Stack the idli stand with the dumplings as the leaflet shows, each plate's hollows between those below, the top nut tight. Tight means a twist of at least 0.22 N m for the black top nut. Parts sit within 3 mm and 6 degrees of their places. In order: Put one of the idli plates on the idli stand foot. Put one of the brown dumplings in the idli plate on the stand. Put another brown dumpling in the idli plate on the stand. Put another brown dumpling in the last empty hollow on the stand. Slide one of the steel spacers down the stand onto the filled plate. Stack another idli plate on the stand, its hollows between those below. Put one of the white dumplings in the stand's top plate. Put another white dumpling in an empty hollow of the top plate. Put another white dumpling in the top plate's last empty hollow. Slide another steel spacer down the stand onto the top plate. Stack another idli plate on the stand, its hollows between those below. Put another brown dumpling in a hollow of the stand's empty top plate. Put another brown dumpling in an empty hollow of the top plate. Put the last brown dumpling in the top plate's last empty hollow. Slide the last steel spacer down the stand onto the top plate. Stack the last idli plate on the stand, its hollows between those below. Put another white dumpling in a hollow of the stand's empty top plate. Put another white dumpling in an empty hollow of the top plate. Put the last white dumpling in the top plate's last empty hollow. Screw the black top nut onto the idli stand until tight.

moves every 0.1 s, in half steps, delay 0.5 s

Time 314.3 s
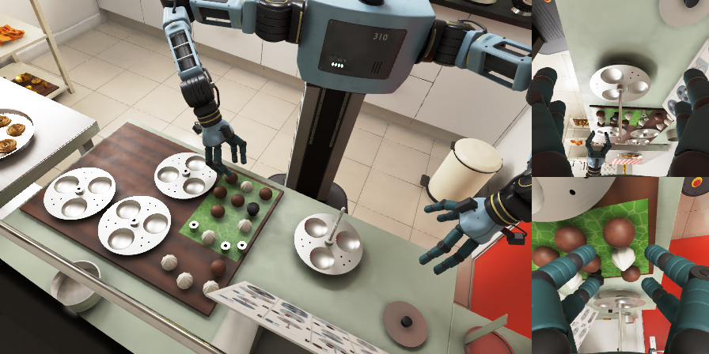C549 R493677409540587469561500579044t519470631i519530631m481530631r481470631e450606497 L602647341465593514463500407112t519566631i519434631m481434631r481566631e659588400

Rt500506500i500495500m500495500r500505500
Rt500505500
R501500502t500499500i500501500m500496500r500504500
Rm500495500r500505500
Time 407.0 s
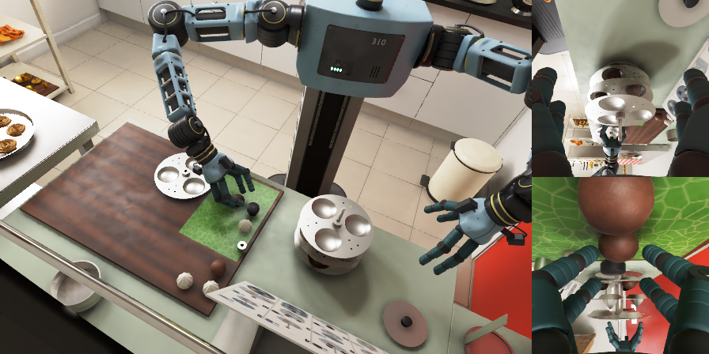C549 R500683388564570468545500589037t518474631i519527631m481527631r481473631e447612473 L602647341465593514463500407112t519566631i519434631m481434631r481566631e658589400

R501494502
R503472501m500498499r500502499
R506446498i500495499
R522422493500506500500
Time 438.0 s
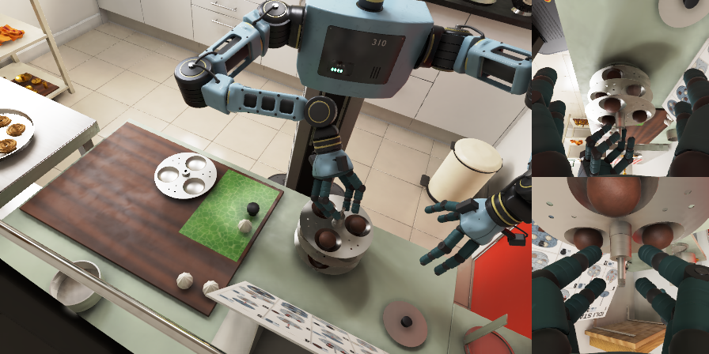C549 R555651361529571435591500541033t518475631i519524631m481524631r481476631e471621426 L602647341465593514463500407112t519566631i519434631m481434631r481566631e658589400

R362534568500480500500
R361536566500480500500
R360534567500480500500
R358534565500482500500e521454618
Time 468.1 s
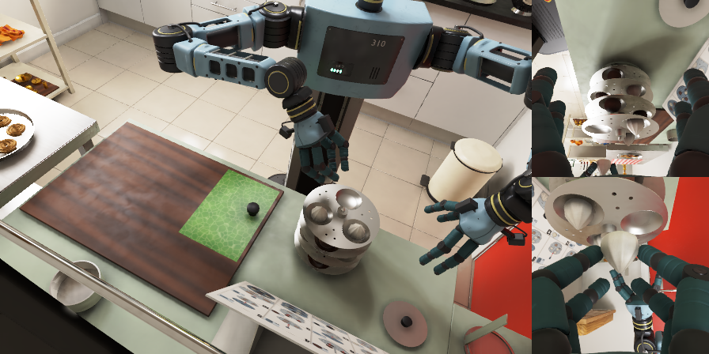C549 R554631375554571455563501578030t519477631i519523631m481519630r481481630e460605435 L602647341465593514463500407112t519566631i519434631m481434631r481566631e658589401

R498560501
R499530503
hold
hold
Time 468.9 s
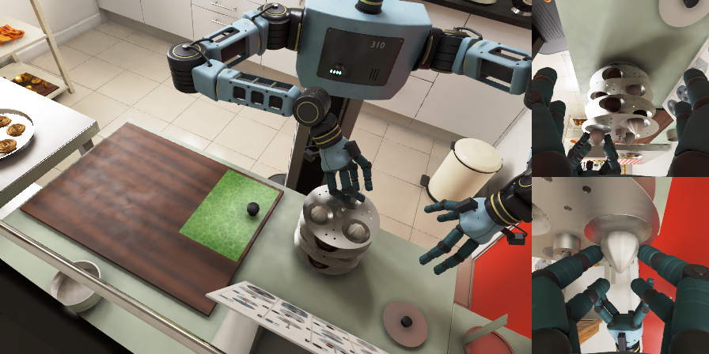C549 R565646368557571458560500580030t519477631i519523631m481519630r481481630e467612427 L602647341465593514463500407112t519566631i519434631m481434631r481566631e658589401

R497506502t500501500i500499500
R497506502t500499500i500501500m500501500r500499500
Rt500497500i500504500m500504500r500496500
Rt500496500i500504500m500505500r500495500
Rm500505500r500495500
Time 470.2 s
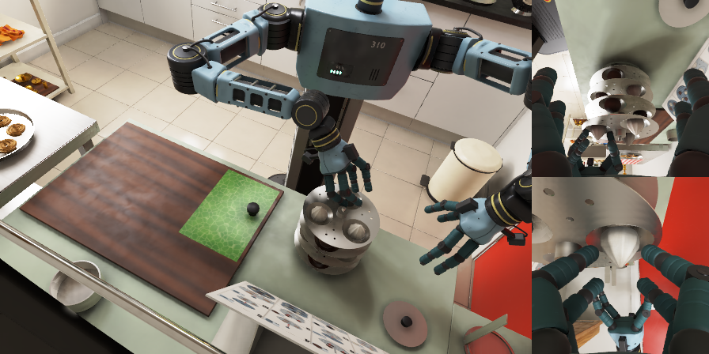C549 R565648368557571458560500580038t519473631i519527631m481525631r481474631e467613428 L602647341465593514463500407112t519566631i519434631m481434631r481566631e658589401

R498480616511410531500
R463522592507408532500
R426554554503408534500
R399572514499408534500e497514502
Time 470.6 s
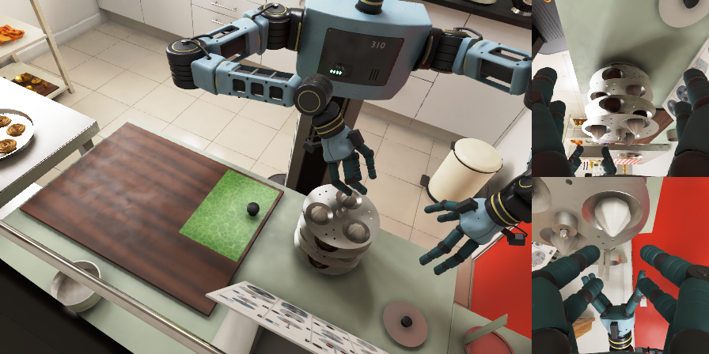C549 R565638372558573464552501586036t519474631i519526631m481526631r481474631e467610427 L602647341465593514463500407112t519566631i519434631m481434631r481566631e658589401

R389580492493408533500
R387580482488410532500
R387582479483410533500
R386580480478410529500
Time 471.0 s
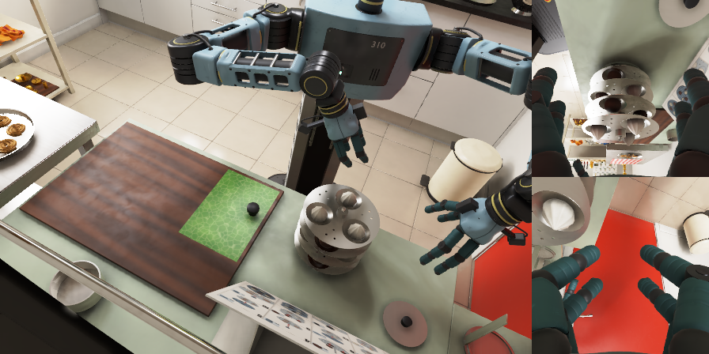C549 R562636390552585498501502600036t519474631i519526631m481526631r481474631e468606426 L602647341465593514463500407112t519566631i519434631m481434631r481566631e658589401

R384582481474410527500
R383580479472410523500
R387580482470412520500
R401568484473424513500
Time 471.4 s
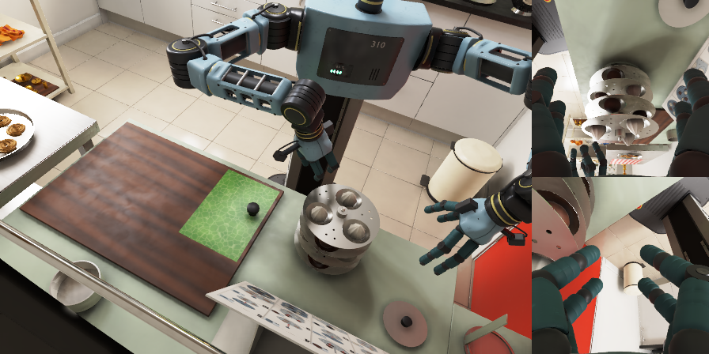C549 R543650388530594517448502585036t519474631i519526631m481526631r481474631e467609427 L602647341465593514463500407112t519566631i519434631m481434631r481566631e658589401

R420554488477440508500
R451532494484462506500
R477516498
hold
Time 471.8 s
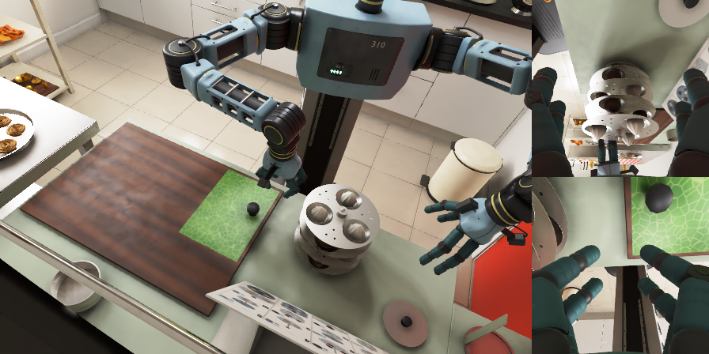C549 R522665384507599512411501545036t519474631i519526631m481526631r481474631e464612431 L602647341465593514463500407112t519566631i519434631m481434631r481566631e658589401

hold
hold
R501526502
R500550500
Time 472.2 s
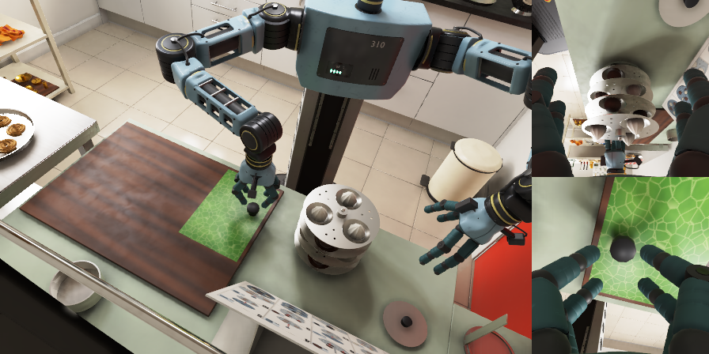C549 R509673381501600501401501512036t519474631i519526631m481526631r481474631e458614438 L602647341465593514463500407112t519566631i519434631m481434631r481566631e658589401

R500558500
R498548501t500506500i500494500m500495501r500506500
R499530503t500512500i500488500m500489501r500512500
R499516503m500489500
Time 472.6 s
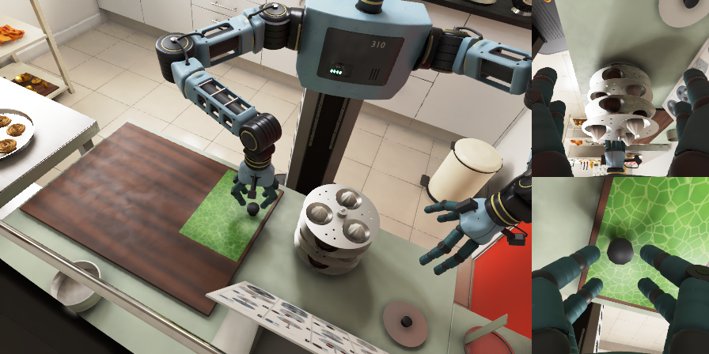C549 R509674381500600500401500511036t519474631i519526631m481526631r481474631e458614439 L602647341465593514463500407112t519566631i519434631m481434631r481566631e658589401

R501506502t500502499i500495499m500496499r500504499
Rt500506498i500489496m500490496r500510497
Rt500502500i500497499m500497499r500503499
Rt500507499i500491498m500491498r500509498
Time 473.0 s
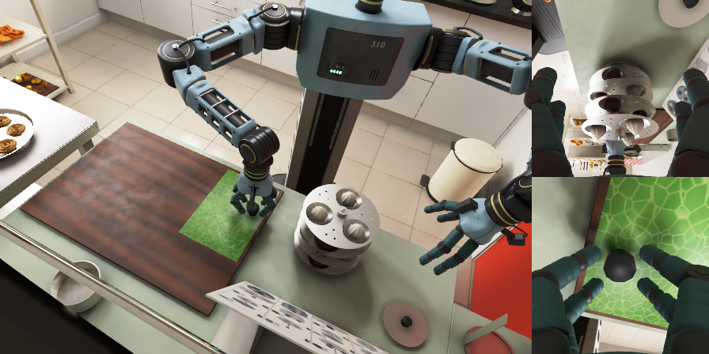C549 R509683381500600500401500511031t519477631i519524631m481524631r481476631e459617438 L602647341465593514463500407112t519566631i519434631m481434631r481566631e658589401

Rt500508497i500487495m500487496r500513495
R499494503t500509496i500484493m500485494r500515494
R501472502500494500500i500486494e499484496
R507444500500484500500t499506498i500488495m500489496r500511496
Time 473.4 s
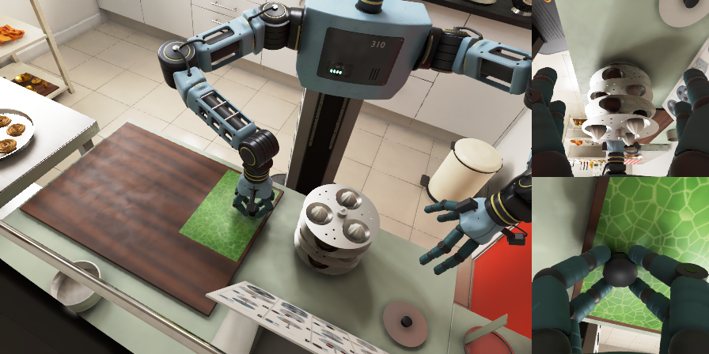C549 R509685381500600500401500511012t519485630i519514630m481515630r481485630e459618438 L602647341465593514463500407112t519566631i519434631m481434631r481566631e658589401

R517418493500458500500t499506498m500489496
R531406489500434500500m500489495r500511495
R543404481500416500500
R551406478500412500500i500490496m500491496r500510496
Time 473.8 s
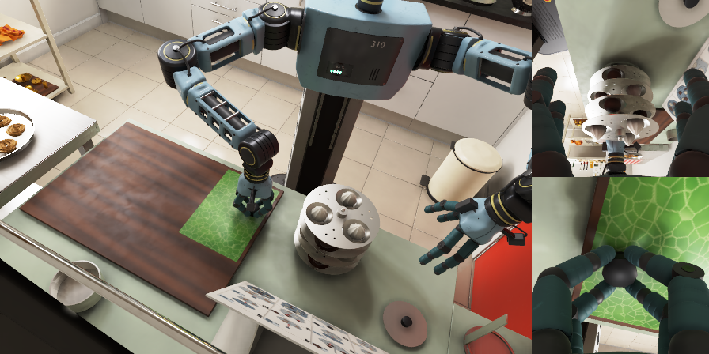C549 R509684381500600500401500511007t519488629i519511630m481512630r481488630e459618439 L602647341465593514463500407112t519566631i519434631m481434631r481566631e658589401

R555408475500410500500t500506498i500491497r500509497
R558408476500410500500i500492497r500508497
R560410475500410500500m500492497
R562414473500412500500t499505498i500493497r500507497
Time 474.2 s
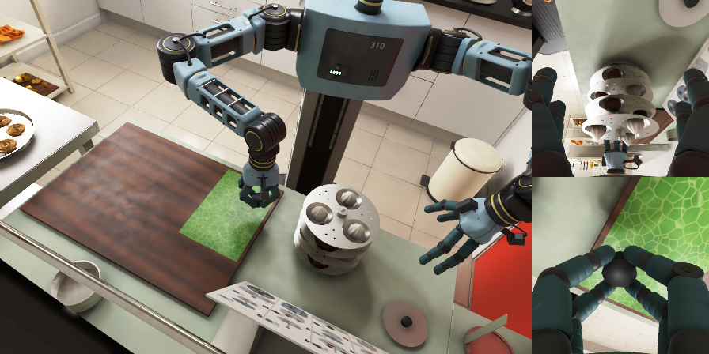C549 R512670380500600500401500483007t519488630i519511630m481512630r481488630e459613437 L602647341465593514463500407112t519566631i519434631m481434631r481566631e658590401

R569424471500412500500t499504499m500493498r500506498
R579436467500410500500i500494497m500494497r500505498
R587456461500410500500t499503499i500495498m500494498r500504499
R592474458497410499500i500496499m500495498
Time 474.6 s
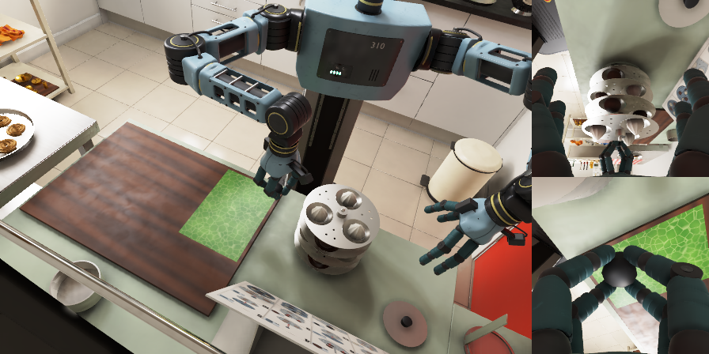C549 R522654375500600500426500433007t519488630i519511630m481512630r481488630e465608429 L602647341465593514463500407112t519566631i519434631m481434631r481566631e658590401

R595490459497412499500t499503499r500504499
R593502460497416499500i500496498m500496498
R579508467499432498500t499502499m500497499r500504499
R558508476499454498500i500496498r500503499
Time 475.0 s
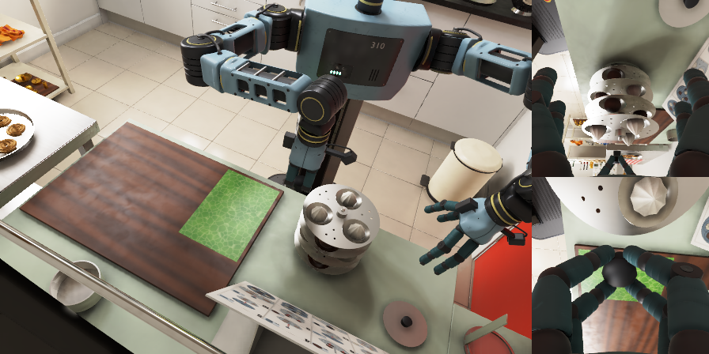C549 R535641369500600501472501404007t519487630i519511630m481512630r481488630e477602420 L602647341465593514463500407112t519566631i519434631m481434631r481566631e658590401

R532504486497476499500i500497499
R511502495497490499500i500496498m500496498r500504498
Rt500504499i500494498m500494498r500506498
Ri500493497r500507497
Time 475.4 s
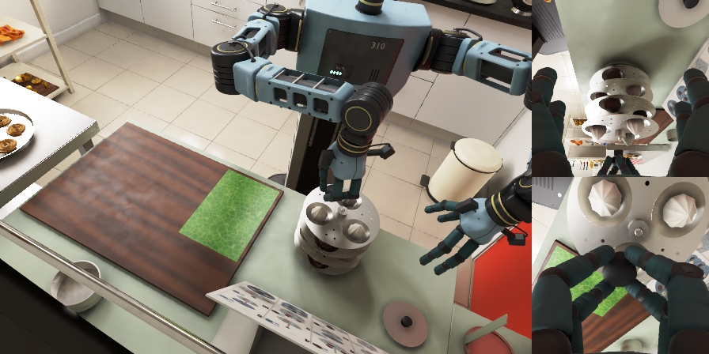C549 R551639361500600501525501403008t519487630i519512630m481512630r481487630e493600411 L602647341465593514463500407112t519566631i519434631m481434631r481566631e658590401

Rt500505498i500492497m500493497
R499500503t499504498i500493497
R500506500i501494498m501495498r501506498
R497514499t499503499
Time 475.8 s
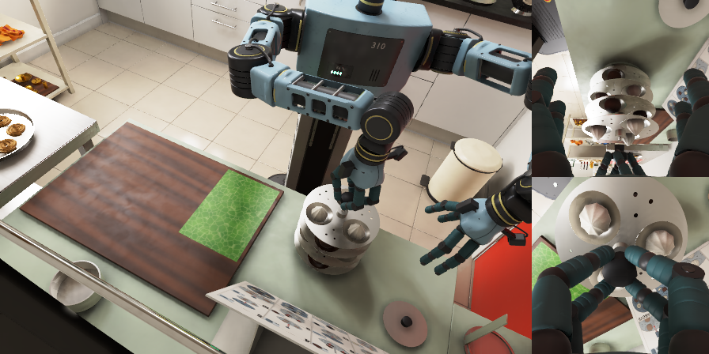C549 R557640359500600500540501408008t519487630i519512630m481512630r481487630e502600409 L602647341465593514463500407112t519566631i519434631m481434631r481566631e658590401

R498520501i501493497m501493497r501507497
R497520502t499505498i501491496m501492496r501508496
R499514503m501492497r501508497
Ri501491497m501492497r501508497
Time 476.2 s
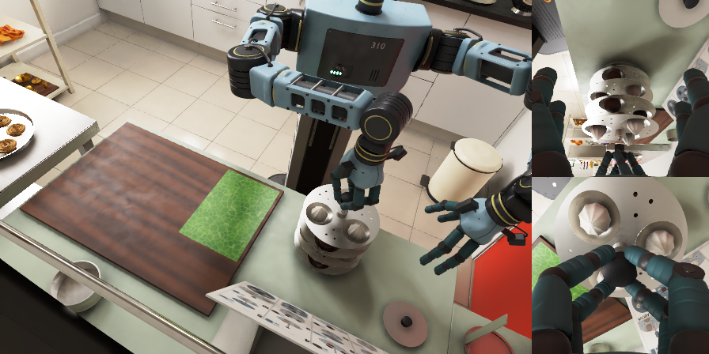C549 R557640358500600500540500408008t519488630i519512630m481512630r481487630e502600409 L602647341465593514463500407112t519566631i519434631m481434631r481566631e658590401

R501504502t499506498i501490496m501490496r501510496
Rt499507497i501488495m501489495r501512495
Ri501488495m501489495r501512495
R501504502500508500500i501488495m501489495r501512495
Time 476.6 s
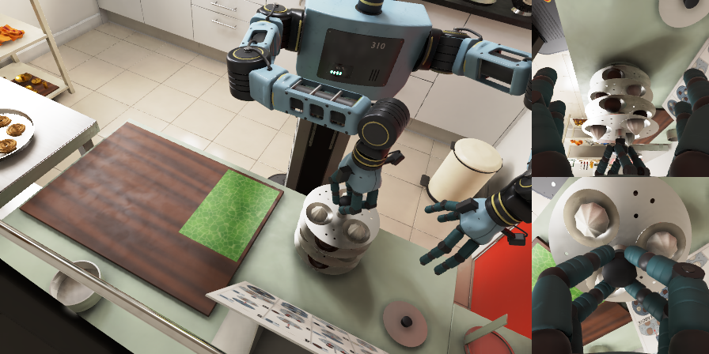C549 R557643358500600500540500408007t519488630i519511630m481512629r481487630e501601409 L602647341465593514463500407112t519566631i519434631m481434631r481566631e658590401

R501504502500548500500i501488495r501512495
R501504502500592500500i501488495r501512495
R501504502500622500500
R503504501500634500500
R503504501500638500500
R503504501498638501500e500494500
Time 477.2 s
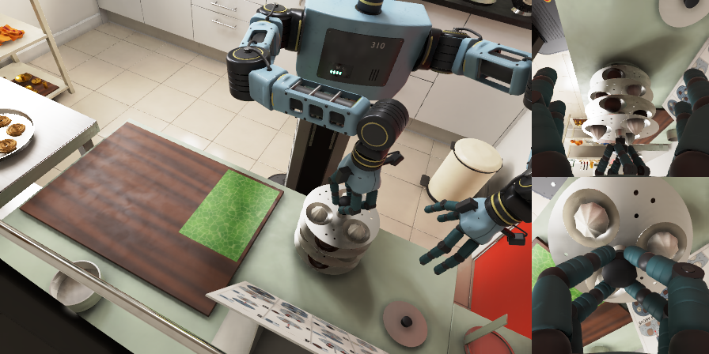C549 R557643358500600500539500408007t519488629i519511629m481511629r481488629e501601409 L602647341465593514463500407112t519566631i519434631m481434631r481566631e658590401

R503504501498638501500 Le498504497
R503504501500638500500e500496500
R503504501499638498500 Le498514497
R503504501500638500500
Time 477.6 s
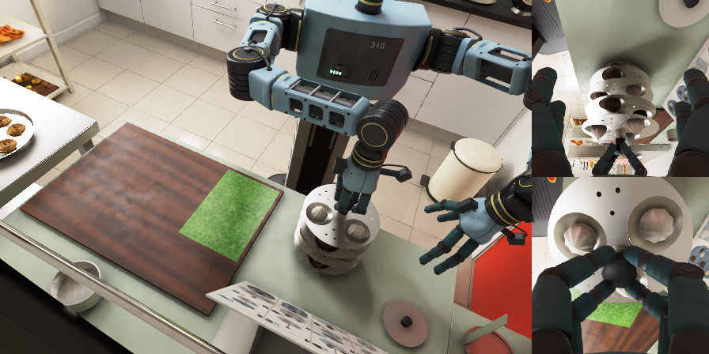C549 R557644358500600500476500403007t519488629i519511629m481511629r481488629e501601409 L602647341465593514463500407112t519566631i519434631m481434631r481566631e658590401

R503504501500640500500
R503504501500640500500
R503504501500638500500e503494501
R503504501500638500500i501488495m501488495r501510496
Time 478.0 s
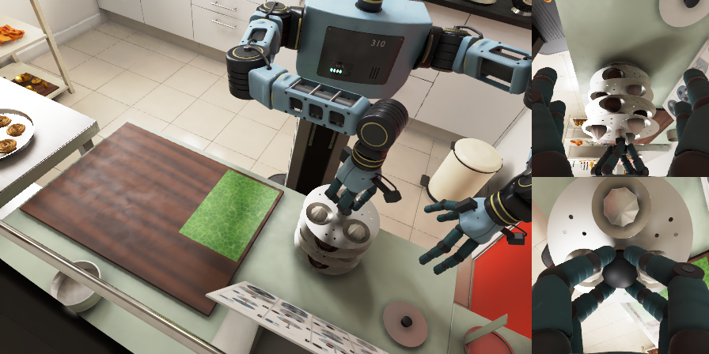C549 R557644358500600500411500454006t519488629i519511629m481512629r481488629e501601409 L602647341465593514463500407112t519566631i519434631m481434631r481566631e658590400

R503504501500638500500
R503504501500638500500
R503504501500638500500
R503504501500638500500
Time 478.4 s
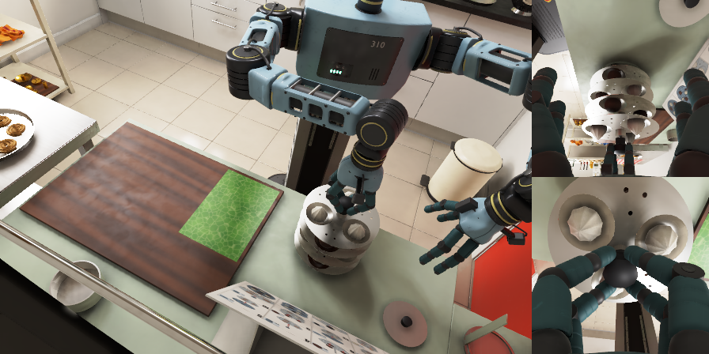C549 R557644358500600500411500546007t519489629i519511630m481512629r481488629e501600409 L602647341465593514463500407112t519566631i519434631m481434631r481566631e658590400

R503504501500638500500
R503504501500638500500
R503504501500638500500
R503504501499640498500
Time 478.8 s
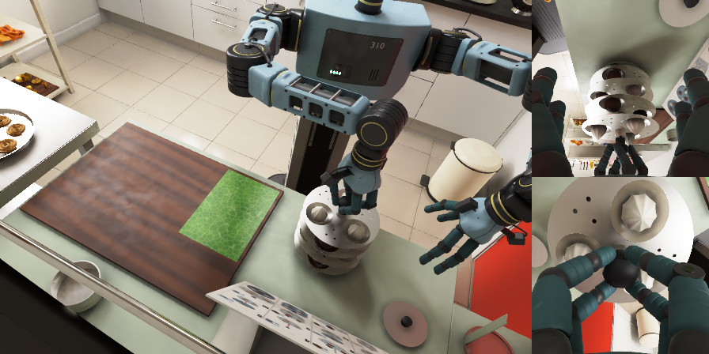C549 R557644358500600500465500594007t519489629i519511630m481512629r481488629e501599409 L602647341465593514463500407112t519566631i519434631m481434631r481566631e658591400

R503504501499640498500
R502504499502638499500t500505498i501491496m501491496r501508497
R502504499502638499500t500502499i500497499m500497499r500503499
R502504499500630500500t500499500i500501500m500501500r500499500
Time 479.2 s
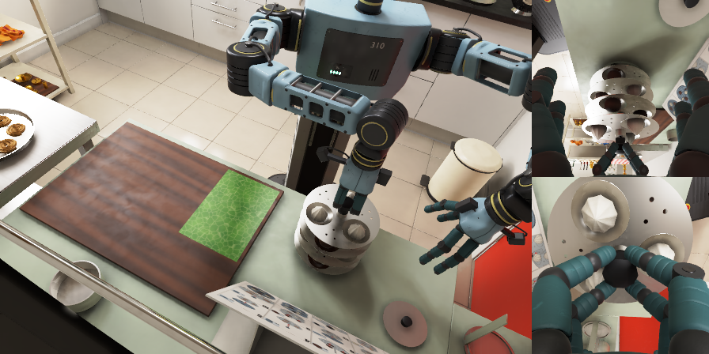C549 R557644358500600500547500588007t519488629i519511630m481512629r481488629e501599409 L602647341465593514463500407112t519566631i519434631m481434631r481566631e658591400

R500504500500592500500t500497500i500504500m500504500r500497500
Rt499495500i500506500m500506500r500496500
Rt499492501i500511501m500510501r500492501
Rt499490502i500512502m500510502r500490502
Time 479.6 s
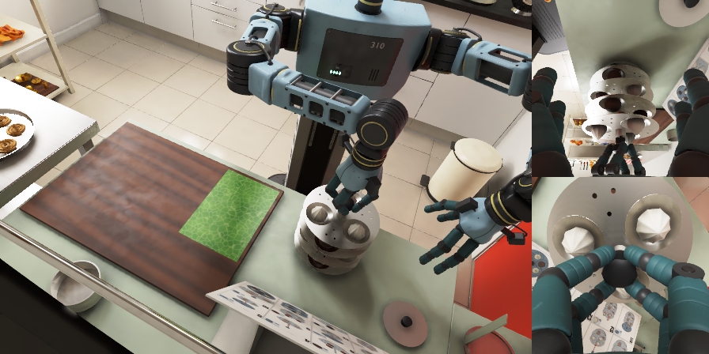C549 R557644358500600500597500522007t519488629i519511629m481511629r481488629e501598409 L602647341465593514463500407112t519566631i519434631m481434631r481566631e658591400

R499500503t499491502i500508502m500507502r500490502
R498498504499494498500t500496501i500503501m500503501r500496501
R499496506499452498500t501500500
R496494505500404500500t500502500r500502500
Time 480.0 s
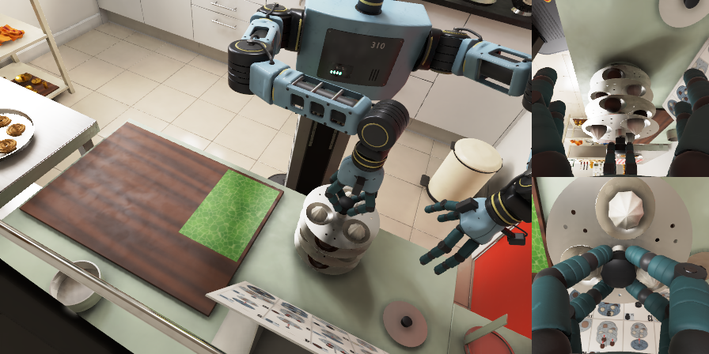C549 R557644358500600500593500463012t519485629i519513629m481514629r481485629e501598409 L602647341465593514463500407112t519566631i519434631m481434631r481566631e658591400

R498494504500370500500t500502500
R498496504498360501500r500501500
R499498503498358501500
R498500504500358500500
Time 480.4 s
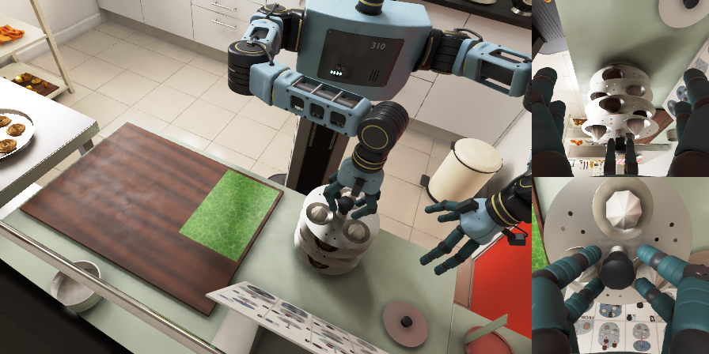C549 R557645358500600500593500463032t518475631i519524631m481523631r481475631e501598410 L602647341465593514463500407112t519566631i519434631m481434631r481566631e658591401

R499500503500356500500
R499500503500356500500
R499498503500356500500
R498498504500356500500
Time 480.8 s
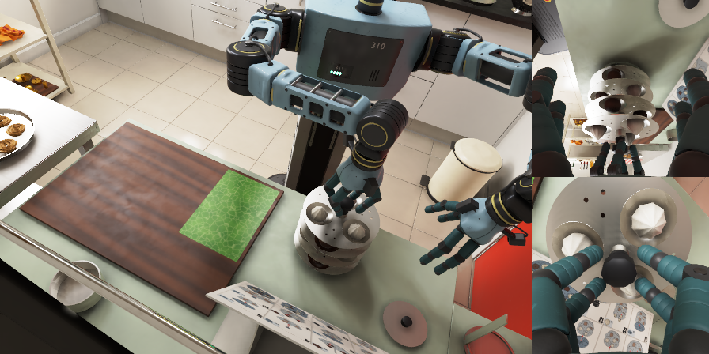C549 R557644358500600500595500530030t518477631i519523631m481523631r481477631e501598410 L602647341465593514463500407112t519566631i519434631m481434631r481566631e658591401

R498498504498356501500
R498500501497356499500
R498500501499358498500
R499500503500358500500
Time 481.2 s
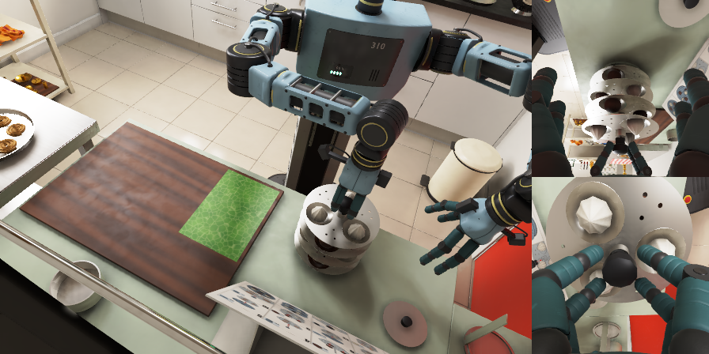C549 R557644358500600500537500593030t518477631i519523631m481523631r481477631e501599409 L602647341465593514463500407112t519566631i519434631m481434631r481566631e658591401

R498498504500356500500
R498498504500356500500
R499498503500356500500
R499500503499356498500
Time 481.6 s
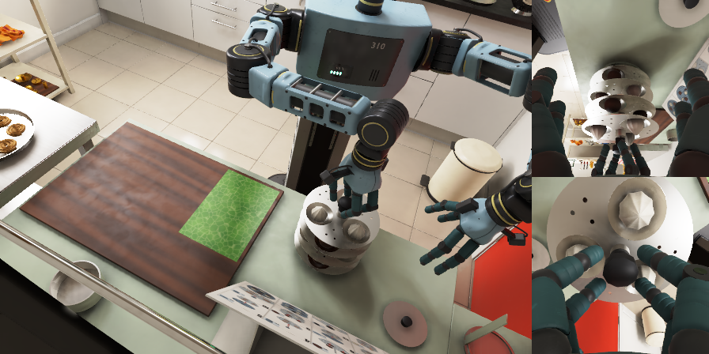C549 R557644358500600500451500587030t518477631i519523631m481523631r481477631e501600409 L602647341465593514463500407112t519566631i519434631m481434631r481566631e658591401

R499500503499356498500
R497500502500356500500
R497498502500358500500
R499498503500358500500t500505500i500495500m500495500r500505500
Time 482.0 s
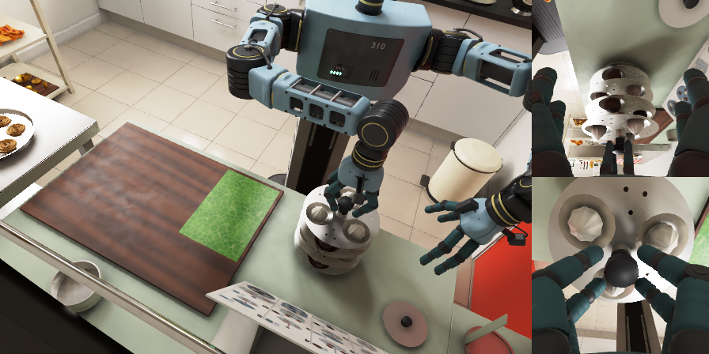C549 R557644358500600500401500517030t518477631i519523631m481523631r481477631e501600409 L602647341465593514463500407112t519566631i519434631m481434631r481566631e658591401

R499500503500356500500
R499500503500356500500t500505500i500495500r500505500
R499500503500356500500t500505500i500495500m500495500r500505500
R499498503500366500500t500502500i500497500m500498500r500503500
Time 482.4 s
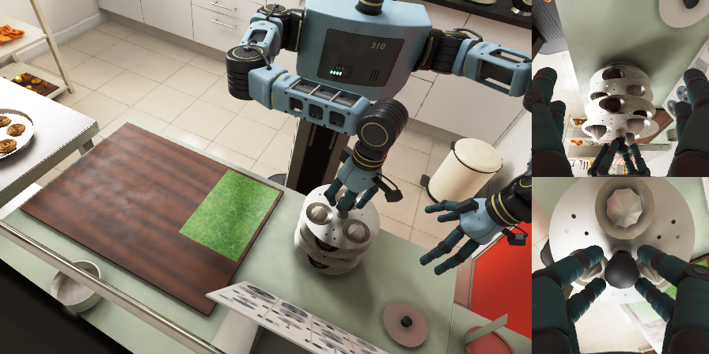C549 R557644358500600500425500434030t518477631i519523631m481523631r481477631e501601409 L602647341465593514463500407112t519566631i519434631m481434631r481566631e658591401

R499498503500408500500t500504498i500494498m500495498r500506498
R499498503500464500500t500507497i500490496m500490496r500511496
R499498503500536500500t500510496i500485494m500484494r500516493
R499498503499592498500t500507498i500490496m500488496r500513495
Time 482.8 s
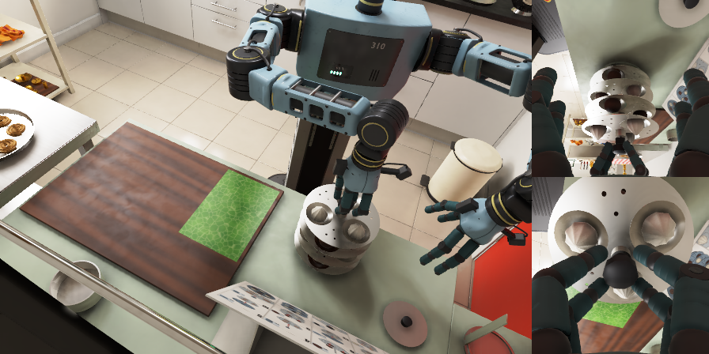C549 R557644358500600500504500400021t518482631i519519631m481519631r481481631e501601409 L602647341465593514463500407112t519566631i519434631m481434631r481566631e658591401

R499498503499626498500t500504499i500494498m500492497r500509497
R499498503500640500500t500504498i500493497m500490496r500511496
R499498503500644500500t500505498i500491496m500489495r500512495
R499498503500644500500t500506497i500489495m500487494r500514494
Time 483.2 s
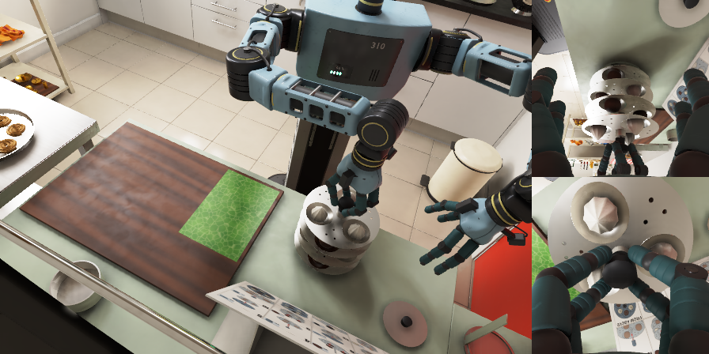C549 R557644358500600500560500420012t519486630i519514630m481515630r481484631e501601409 L602647341465593514463500407112t519566631i519434631m481434631r481566631e658591401

R498498504500644500500m500487495
R499498506500644500500
R501498504500644500500
R501498504500644500500
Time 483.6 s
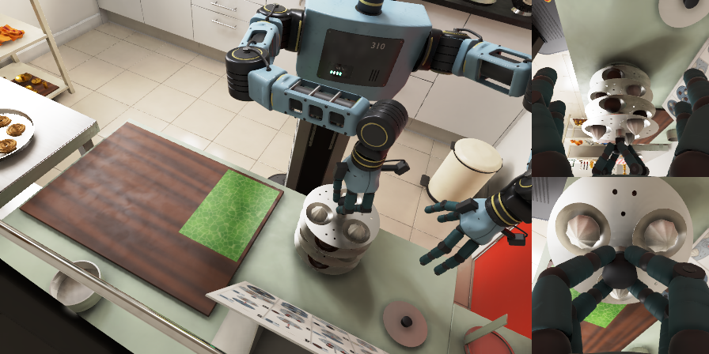C549 R557644358500600500499500400007t519488629i519512629m481514630r481486630e501601409 L602647341465593514463500407112t519566631i519434631m481434631r481566631e658591401

R501498504500644500500
R501498504498644501500
R501498504498644501500
R501498504500644500500
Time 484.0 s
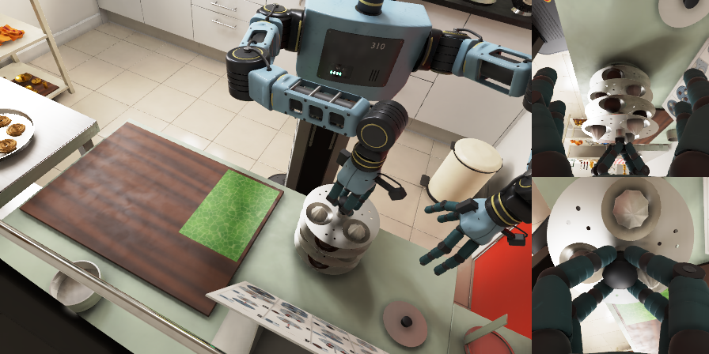C549 R557644358500600500421500438006t519489629i519511629m481514630r481486630e501601409 L602647341465593514463500407112t519566631i519434631m481434631r481566631e659591401

R501498504500644500500
R502498503500644500500
R502498503500644500500
R502498503500644500500
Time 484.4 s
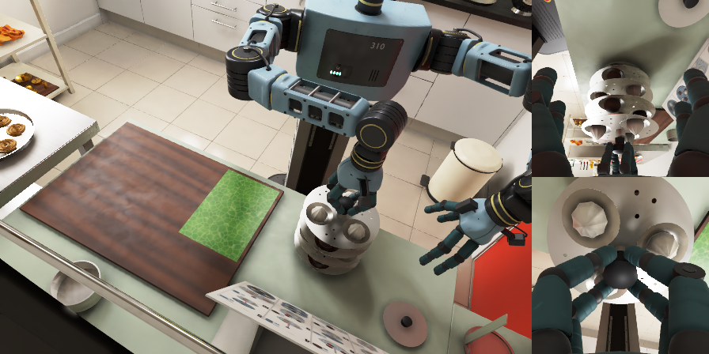C549 R557644358500600500403500522006t519489629i519511629m481514630r481486630e501601409 L602647341465593514463500407112t519566631i519434631m481434631r481566631e659591401

R502498503500644500500
R502498503500644500500
R501498502500644500500
R501498502500644500500
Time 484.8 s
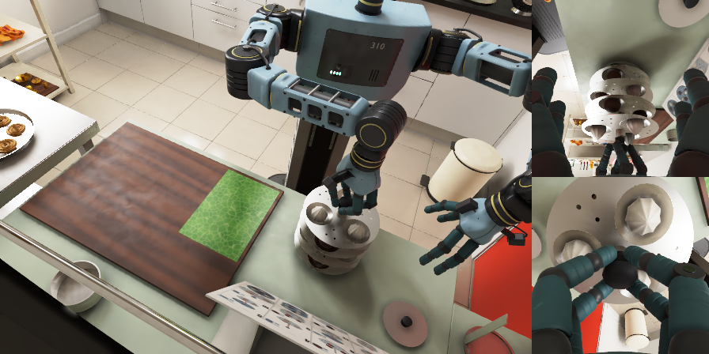C549 R557644358500600500456500590006t519489629i519511629m481514630r481486630e500600409 L602647341465593514463500407112t519566631i519434631m481434631r481566631e659591401

R501498502500644500500
R501498502500644500500t499504499i500490496r500513495
R501498502500644500500t499501500i500495498m500492497r500508497
R501498502500636500500t499493502i500505501m500502500r500498500e504488499
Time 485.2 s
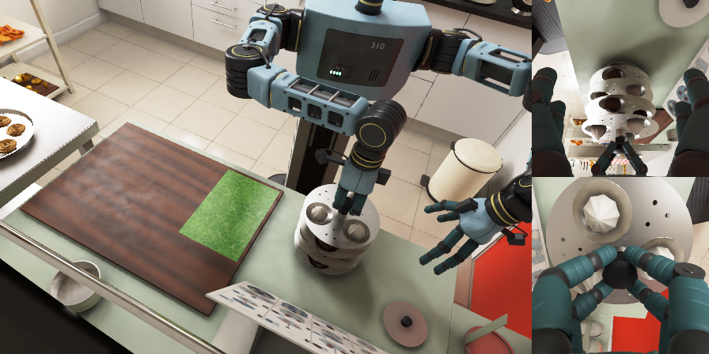C549 R557644359500600500543500591006t519489629i519511629m481514630r481486630e500600409 L602647341465593514463500407112t519566631i519434631m481434631r481566631e658591401

R500498500500594500500t500489502i500511502m500509501r500492501
R498498501500548500500t500489502i500513502m500510501r500491501
Rt500490501i500511502m500509501r500491501
Rt500496500i500505500m500504500r500495500
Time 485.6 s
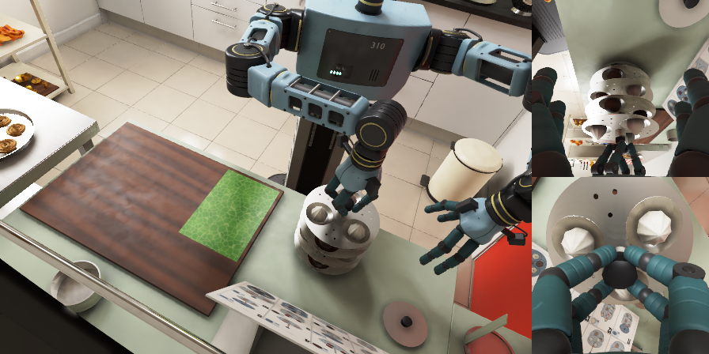C549 R557644359500600500597500524006t519489629i519511629m481514630r481486630e500599410 L602647341465593514463500407112t519566631i519434631m481434631r481566631e658591401

Rt500499500m500501500r500499500
Rt500501500
hold
R499498503500474500500t500501500
